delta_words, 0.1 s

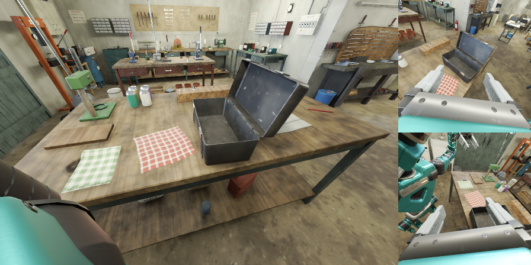R 240 -45 167, -86 47 18, -3 -39 92, 94. L -195 -52 241, 63 43 65, 71 1 -70, 94. Camera 440, 0 61 79, 100 0 0

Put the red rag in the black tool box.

R right 0 L right 3 down 9 away 21 tipnear 6 ccw 3 tipright 2
